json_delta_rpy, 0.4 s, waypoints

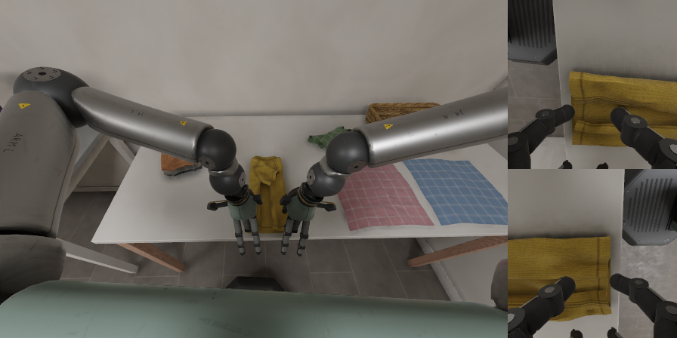R 356 -90 72, 1 22 -98, -100 -5 -2, 33, tips 0 -26 144, 23 102 129, 0 25 147, -23 100 132. L 355 21 71, 3 -21 -98, 100 5 2, 35, tips 0 27 145, 23 -103 129, 0 -25 146, -23 -103 129. Base. Camera 129 3 613, 61 3 -79, 4 -100 0

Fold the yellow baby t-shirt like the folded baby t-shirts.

{"right": {"position": {"x": -9.2, "y": 5.6, "z": -16.4}, "rotation": {"roll": 0.7, "pitch": 0.2, "yaw": 0.0}, "thumb": {"thumb_x": 0.0, "thumb_y": -0.4, "thumb_z": 0.1}, "index": {"index_x": 0.0, "index_y": 0.1, "index_z": -0.1}, "middle": {"middle_x": 0.0, "middle_y": 0.0, "middle_z": 0.1}, "ring": {"ring_x": 0.0, "ring_y": 3.6, "ring_z": -3.4}}, "left": {"position": {"x": -8.4, "y": -6.6, "z": -16.8}, "rotation": {"roll": -0.5, "pitch": 0.0, "yaw": 0.0}, "grip": 0.28, "thumb": {"thumb_x": 0.0, "thumb_y": -0.1, "thumb_z": 0.1}, "index": {"index_x": 0.0, "index_y": -0.1, "index_z": -0.1}, "middle": {"middle_x": 0.0, "middle_y": -0.3, "middle_z": 0.1}, "ring": {"ring_x": 0.0, "ring_y": -0.1, "ring_z": 0.2}}, "base": {"forward": 0.1, "left": 0.2, "turn_left": 0.0}}
